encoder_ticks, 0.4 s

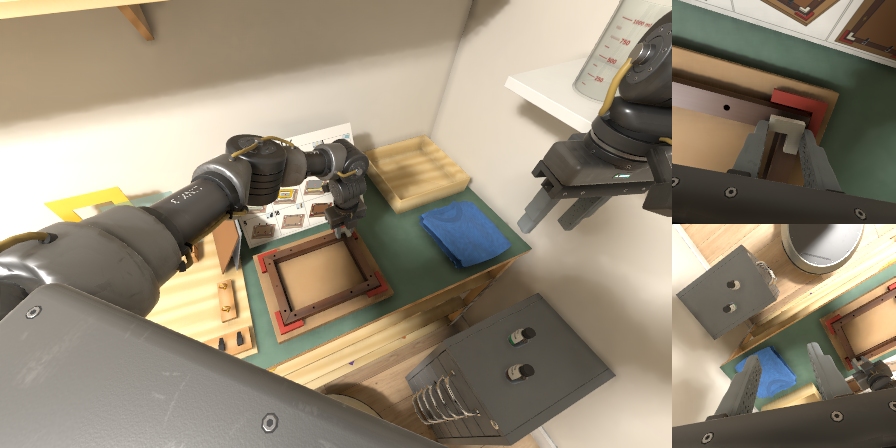R joints 132 24 -114 117 -68 32 157, 450 -170 461, 0 0 -100, -42 91 0, 50. L joints 71 9 -101 46 -67 -7 -6, 620 179 62, 5 3 -100, 72 -70 1, 34. Torso joints 838. Base. Head 20 52. Camera 121 25 767, 58 21 -79, 34 -94 0
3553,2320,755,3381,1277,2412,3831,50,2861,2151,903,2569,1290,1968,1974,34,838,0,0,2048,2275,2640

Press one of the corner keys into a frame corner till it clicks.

3553,2319,754,3380,1277,2412,3830,50,2859,2148,902,2563,1294,1969,1972,49,838,0,0,2048,2274,2640
